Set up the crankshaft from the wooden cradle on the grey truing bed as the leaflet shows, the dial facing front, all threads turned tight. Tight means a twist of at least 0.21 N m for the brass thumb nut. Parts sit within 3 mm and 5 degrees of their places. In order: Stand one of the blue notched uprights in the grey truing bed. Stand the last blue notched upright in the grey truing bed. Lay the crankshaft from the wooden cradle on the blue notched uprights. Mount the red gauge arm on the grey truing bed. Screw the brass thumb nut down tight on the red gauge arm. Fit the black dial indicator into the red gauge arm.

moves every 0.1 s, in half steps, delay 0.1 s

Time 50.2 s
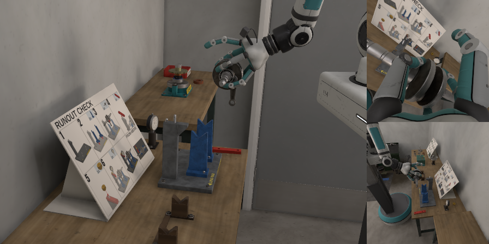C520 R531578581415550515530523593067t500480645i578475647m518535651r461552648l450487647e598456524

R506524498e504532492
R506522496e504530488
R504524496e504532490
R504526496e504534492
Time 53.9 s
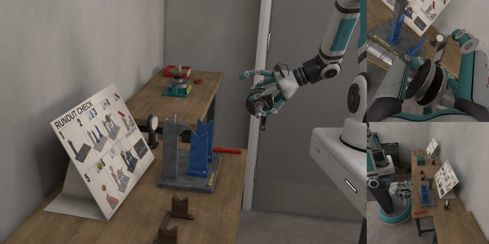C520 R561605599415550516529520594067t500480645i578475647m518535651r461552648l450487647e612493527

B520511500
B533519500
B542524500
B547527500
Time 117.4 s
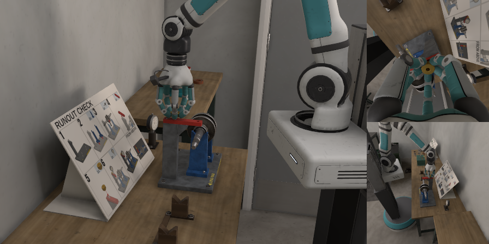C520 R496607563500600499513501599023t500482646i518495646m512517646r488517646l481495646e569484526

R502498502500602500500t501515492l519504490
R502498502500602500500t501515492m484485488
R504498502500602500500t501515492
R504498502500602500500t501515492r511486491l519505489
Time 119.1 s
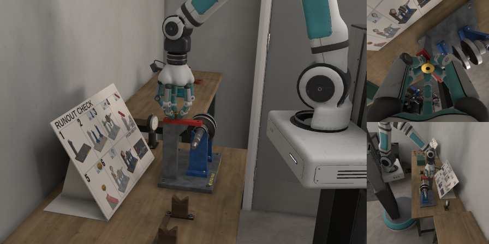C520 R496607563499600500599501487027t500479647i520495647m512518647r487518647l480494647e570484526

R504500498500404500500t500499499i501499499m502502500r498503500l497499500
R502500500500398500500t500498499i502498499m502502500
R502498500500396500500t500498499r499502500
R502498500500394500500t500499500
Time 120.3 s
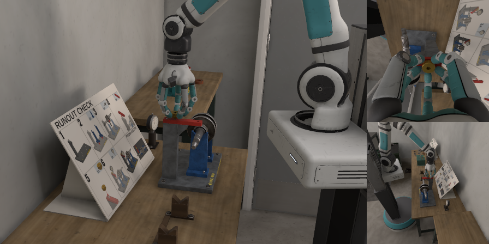C520 R496606563500600500444500583033t500475646i523493646m514520646r486520647l476493647e570484526

R502500500500396500500
R502498500500396500500
R500498500500396500500
R500498500500396500500
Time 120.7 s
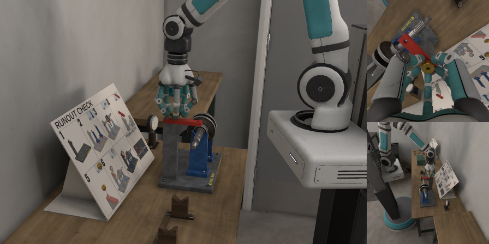C520 R497606562500600500400500508034t500475646i523493646m515520646r486520647l476493647e570484526

R502500500500396500500
R502500502500396500500
R502498502500396500500
R502498500500396500500
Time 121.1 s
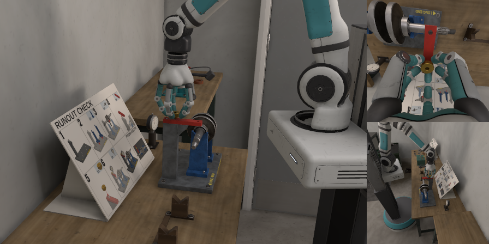C520 R496607563500600500418500442034t500475646i523493646m515520646r486520647l476493647e570484526

R502498500500396500500
R502498500500396500500
R502498500500396500500
R500500500500396500500
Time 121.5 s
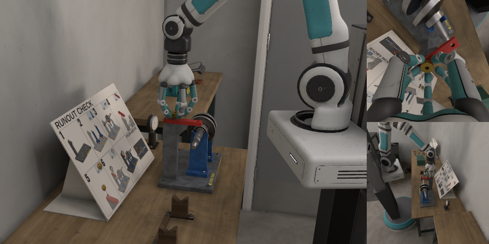C520 R497606563500600500484500401034t500475646i523493646m515520646r486520647l476493647e570484526

R500500500500396502500
R502498500500396502500
R502498500500402500500
R502500502500440500500
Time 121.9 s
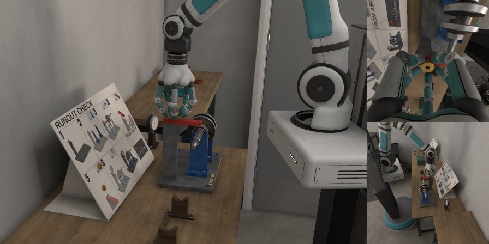C520 R496606562499600500559500419034t500475646i523493646m515520646r486520647l476493647e570484526

R502500502500480500500
R502498500
hold
hold
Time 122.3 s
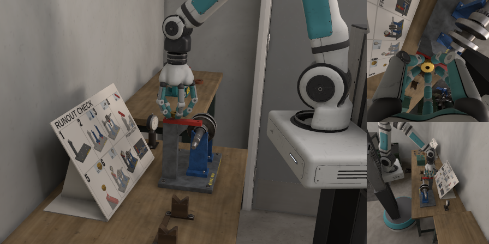C520 R496606563500600500579500438034t500475646i523493646m515520646r486520647l476493647e570484526

hold
R500500502500508500500t500503500i498500500m498498500r502497500l505501499
R500500502500520500500t500505500i496501500m497497500r503496500l506502499
R500500502500540500500m497497500r503496500
R502498500500560500500t500505500i496501500m498496500r503495500l505501500
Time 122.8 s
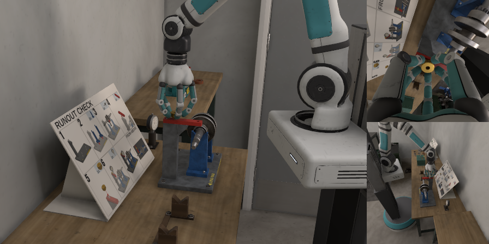C520 R496607563500600500574500433030t500477646i522493646m513519646r487519647l479493647e569484526

R502498500500580500500t500499500i498500500m499498500l500499500
R502500500500592500500t500505497i494502497m496495497r504494496l507501496
R502500500500574500500t500510495i488505493m492490493r507489492l514503492
R502500502500548500500t500514493i483507490m490486490r510485489l519505489
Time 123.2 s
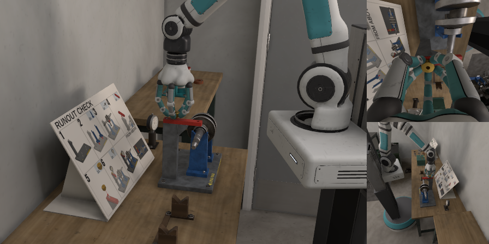C520 R496607563500600500526500403025t500479647i520493647m512517647r489516647l480494647e569484526

R502498502500536500500l518504490
R502496500500534500500
R502498500500532500500t500512494
R502498500500532500500l518503491
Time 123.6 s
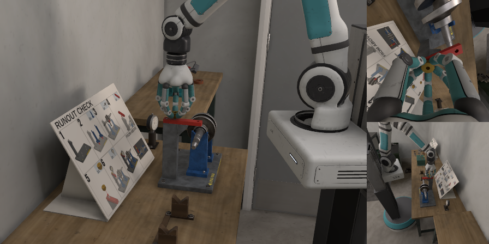C520 R496607563500600500493500400022t500480646i519493646m511516646r489515646l481495646e569484526

R502496500500534500500
R502496500500534500500
R502498500500534500500
R504498500500534500500
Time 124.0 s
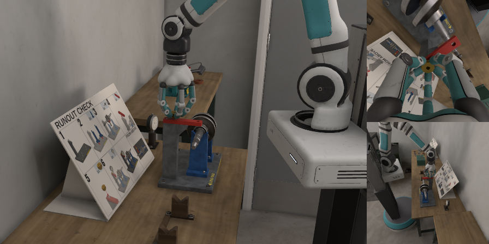C520 R496607563500600500465500406022t500480646i519493646m511516645r489515646l482495646e569484526

R504498500500534500500i485507491m491487492r509486491l518502490
R502498500500534500500
R502498500500532500500
R504498500500532500500
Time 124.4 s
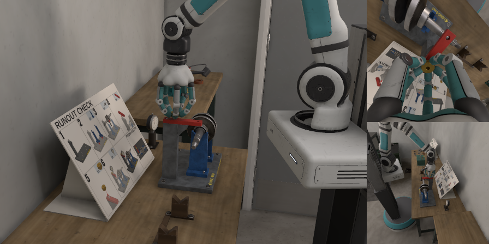C520 R496607563500600500445500417022t500480646i519493646m511516646r489515646l482495646e569484526

R504498500498534500500
R502498500498534500500
R502498500500534500500
R504498500500534500500
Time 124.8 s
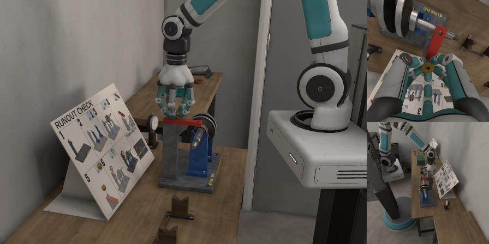C520 R496607563500600499425499434022t500480646i519494646m511516646r489515646l482495646e569484526

R502498500500534500500
R502498500500534500500
R502496500500534500500
R502498500500534500500
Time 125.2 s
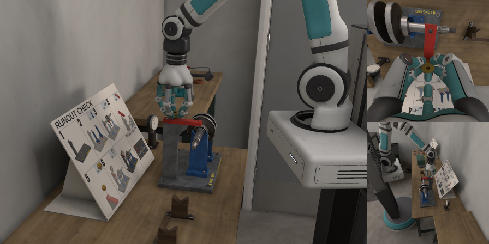C520 R496607563500600500411500455022t500480646i519494646m511516646r489515646l482495646e569484526

R502498500500532500500m492487492l518501490
R502496498500532500500
R502498498500552500500
R502498500500582500500
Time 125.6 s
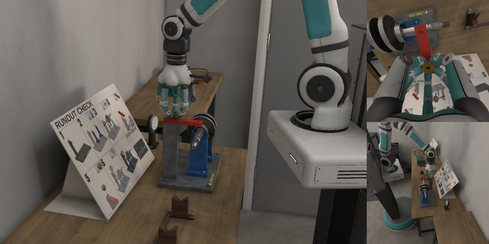C520 R496607563500600500401500485022t500480646i519494646m511516646r489515646l482494646e569484526

R502498500500580500500
R502498498500556502500
R502498498500540502500
R502498498500534500500
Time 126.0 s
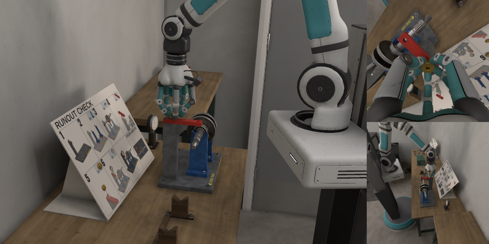C520 R496607563500600500405500531022t500480646i519494646m511516646r489515646l482494646e569484526

R502498498500534500500
R502498498500534500500
R502498498498548500500
R502498498498578500500
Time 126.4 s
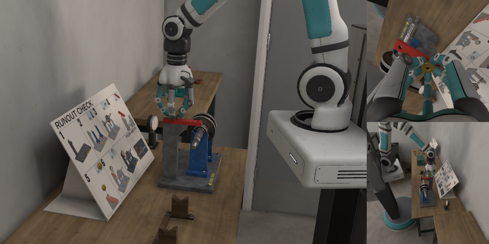C520 R496607563500600500419500559022t500480646i519494646m511516646r489515646l482494646e569484526

R502498498500598500500
R502498498500602500500
R502498498500604500500m493486492r509486491
R502498498500604500500
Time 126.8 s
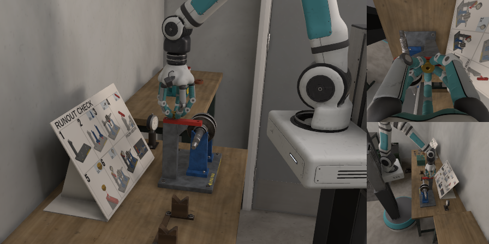C520 R496607563500600499470500595022t500480646i519494646m511516646r489515646l482495646e569484526

R500498498500604500500
R500498500500604500500
R500498500500604500500
R500498500500604500500
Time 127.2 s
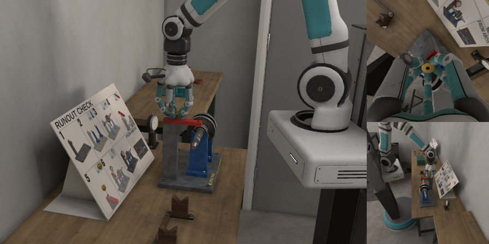C520 R496607563500600499555501583022t500480646i519494646m511516646r489515646l482495646e569484526

R500498500500604500500
R500498500502606500500
R500498500502606500500
R500498500500604500500
